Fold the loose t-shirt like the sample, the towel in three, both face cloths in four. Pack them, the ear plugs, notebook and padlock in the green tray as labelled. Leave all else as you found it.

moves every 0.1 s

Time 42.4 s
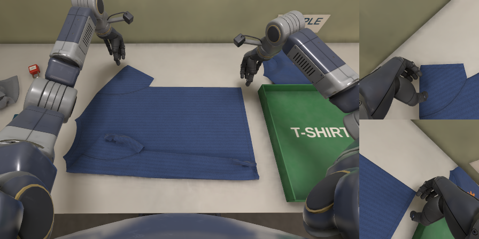C562 R568631364499594466502534594040t515519625i521574625m504574625r488575622l473577609e609583290 L443631392499594465498465406040t515481625i521426625m504425626r488425622l472423609e427588310 E500562

hold
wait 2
R500500499m500499500r500499500 L500500499i500501500m500501500r500501500
R500504500503500500500 L500504501503500500500
R500509500505500500500t500501500i500501500m501500500l500499500 L500508503505500500500t500498500l500501500
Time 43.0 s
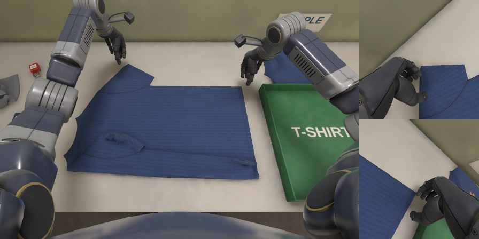C562 R568632364499595469502531595040t515519625i521574625m504574625r488574622l473577609e609584289 L443633393499595468498468405039t515481625i521426625m504426626r488426622l472423609e427589310 E500562

R500514500508500500500t500506499i500498500m500499500r500499500 L500514505508500500500t500499500i500501500m500501500r500501500
R501518501511500500500t500502500m500498500r500498500l500498500 L500518508511500500500t500498500r500502500l500502500
R501520502511500500500t500506499 L500520508512499500500t501494499i500503499m500502499
R500520502511499500500t500500501i500498500m500498500r500498500l500498500 L501520508512499500500t500498500i500502500m500502500r500502500l500502500
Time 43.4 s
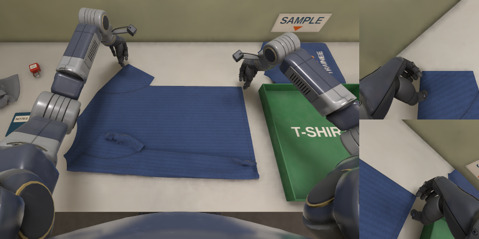C562 R568641366499599483502517599033t515524624i521572625m504572625r488572622l473575609e610591282 L443641397499599483499483401033t515476624i521429625m504428625r488428622l472425609e426596305 E500562

R501520501512499499500t500504500e500517482 L501520509512500499500t500495499i500502500m500502500
R501520501512500500500t500499500m500499500r500499500l500498500e499516482 L500519508511500499500t500501500r500501500l500502500
R500516501509500500500t500499500m500499500 L500516506509500500500t500496500i500501500
R500511500506500500500 L500511504507500500500t500502500
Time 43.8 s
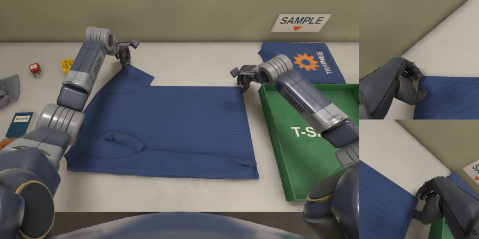C562 R569649367500600498501502600032t515524624i521571625m504571625r488571622l473573609e610598275 L444649402500600498499498400030t515474624i521430625m504429625r488429622l472427609e427602300 E500562

R500505500504500500500 L500505502
R500501500 L500501500
L500499499501500500500
hold
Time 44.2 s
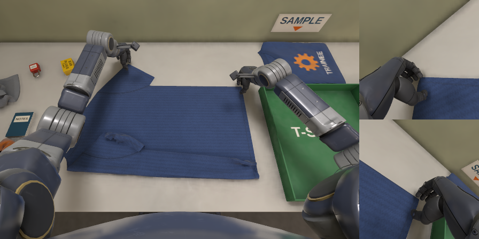C562 R569650368500600500501500600032t515523624i521571625m504570625r488571622l473573609e609600273 L444650402500600500499500400032t515477624i521430625m504429625r488429622l472427609e427603299 E500562

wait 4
L499500500
hold
hold
hold
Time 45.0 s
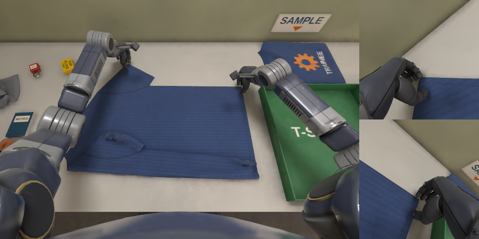C562 R569650368500600500501500600032t515523624i521571625m504570625r488571622l473573609e609600273 L443650403500600500499500400032t515477624i521430625m504429625r488429622l472427609e427603299 E500562

R499504499 L500503499
R499509499 L500508499500499500500
R498511499 L500510499
R499509499 L500509500
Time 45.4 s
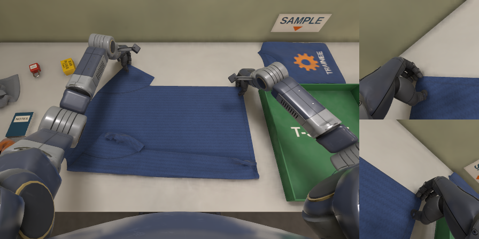C562 R568654368500600500501500600032t515523624i521571625m504570625r488571622l473573609e608601273 L443653403500600500500500400032t515477624i521430625m504429625r488429622l472427609e428604299 E500562

R499505499 L500505500
hold
hold
L500499498
hold
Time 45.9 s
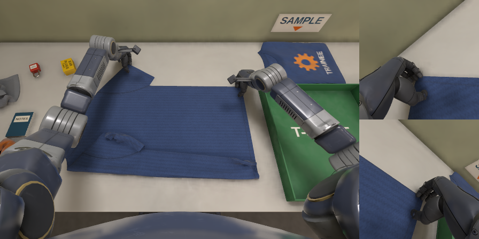C562 R568655368500600500501500600032t515523624i521571625m504570625r488571622l473573609e607602272 L444654403500600500499500400032t515477624i521430625m504429625r488429622l472427609e428604299 E500562

R500500499
R500501499 L500501499
R500502499 L500502499
R500503499 L500503499
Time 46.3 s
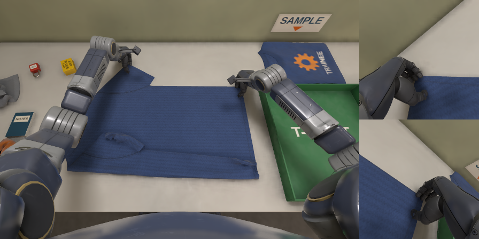C562 R568655368500600500501500600032t515523624i521570625m504570625r488571622l473573609e607602272 L444655403500600500500500400032t515477624i521430625m504429625r488429622l472427609e428604300 E500562

R500504498 L500503499
R500504498 L500503499
R500504499499500500500 L500504499
Li500499500
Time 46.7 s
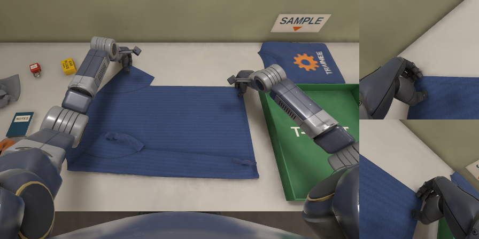C562 R568656368500600500501500600031t515524624i521570625m504570625r488571622l473573609e607602273 L444656404500600501500501400032t515477624i521431625m504430625r488429622l472427609e429604300 E500562

Rt501502500i500497500m500498500r500497500l500497500 L500504498t500496500i500501500m500501500r500506500l500506500
R500504498t501510498i500496499r500495500l500495500 L500504497t501485497i500507499m500504499
R500504497t502522494i500490498m500495499r500495500 L499504496t503473492i500513497m500507498
R500504496t504534487i500484495m500491497r500496500l500497500 L499504496t505463483i499521493m500511496r500503500l501502500
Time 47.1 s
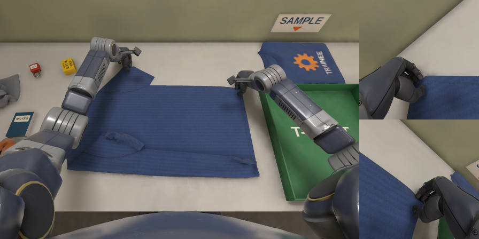C562 R568656368500600500501500600012t516538621i521563624m504566624r488566622l472568609e607602273 L444656403500600501500501400005t517458619i521440623m504435623r488435622l472433610e428604300 E500562

R500503496t504533484i500482494m500490497r500497500l500497500 L500503495t504471486i499517494m500511497r500504500l501503500
R500502496t503522488i500486495m500491498r500496500l500496500 L500502495t502483491i500513495m500508498r500504500l500504500
R500502496t503520489i499485495r500496500l500496500 L499502495t502487494i500513496m500505500r500505500l500505500
R500503496t503521488i499484494m500493498r500496500l500496500 L500503495t502487493i499515495m500504500r500505500l500505500
